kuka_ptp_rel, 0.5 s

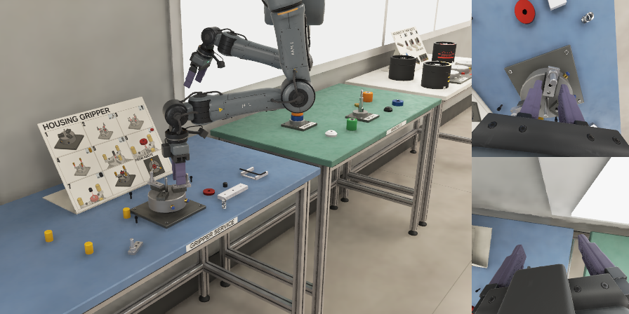R joints -13 -2 10 122 9 -83 -7, 427 -332 263, 43 -10 -90, -21 -98 0, 94. L joints -16 -3 6 103 18 -86 5, 328 293 104, 0 0 -100, -49 87 0, 30. Torso joints 707. Base. Camera -79 1684 727, 15 -92 -36, -99 -16 -1

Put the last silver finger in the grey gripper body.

R: PTP_REL {A1 -0.01, A2 -0.07, A3 0.10, A4 0.03, A5 -0.04, A6 -0.01, A7 -0.08}
L: PTP_REL {A1 5.29, A2 0.36, A3 9.70, A4 -0.60, A5 3.79, A6 -4.72, A7 2.25}
L: GRIP(40.4)
